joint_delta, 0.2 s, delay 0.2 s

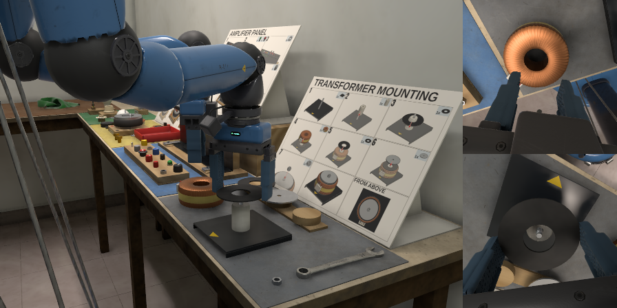R joints -30 4 88 0 -92 -4, 410 -24 90, 0 0 -100, -56 83 0, 89. L joints -9 -4 102 0 -97 -26, 407 164 113, 0 0 -100, -57 -82 0, 46. Torso joints 815. Base. Camera 37 -652 350, 47 84 -26, 87 -49 -1

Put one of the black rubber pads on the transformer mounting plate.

R499505461500534501498 L501500500500499499539 B500500500
